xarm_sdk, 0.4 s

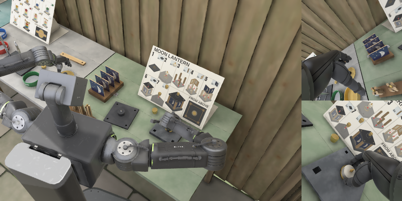R 446 -268 837, -1 1 -100, 100 1 -1, 34, tips 13 14 105, 20 61 106, 5 60 105, -8 35 47, -18 35 43. L 442 301 1035, 0 0 -100, -100 0 0, 81, tips 13 10 103, 18 -89 104, 3 -90 105, -11 -90 102, -24 -88 86. Base. Camera -366 -459 2020, 61 22 -76, 35 -94 1
right.set_servo_cartesian([445.8, -267.6, 837.1, -179.3, -0.5, 90.7])
right.set_gripper_position(356)
right.move_thumb(12.8, 14.0, 104.6)
right.move_index(20.3, 60.7, 105.6)
right.move_middle(5.2, 60.0, 104.9)
right.move_ring(-8.1, 35.1, 47.2)
right.move_little(-18.2, 34.6, 42.9)
left.set_servo_cartesian([442.0, 300.6, 1035.2, -179.8, 0.0, -90.0])
left.set_gripper_position(850)
left.move_thumb(12.6, 10.3, 103.3)
left.move_index(17.7, -89.1, 104.2)
left.move_middle(3.4, -89.5, 105.2)
left.move_ring(-10.6, -90.1, 102.1)
left.move_little(-23.7, -87.9, 85.7)
base.move(0.0, 0.0, 0.0)

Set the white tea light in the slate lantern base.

right.set_servo_cartesian([445.7, -267.6, 836.7, -179.2, -0.5, 90.7])
right.set_gripper_position(448)
right.move_thumb(12.8, 9.6, 104.6)
right.move_index(20.3, 67.0, 105.6)
right.move_middle(5.2, 67.0, 105.3)
right.move_ring(-8.2, 34.4, 47.7)
right.move_little(-18.1, 34.6, 43.9)
left.set_servo_cartesian([441.9, 300.7, 1035.2, -179.7, 0.0, -90.0])
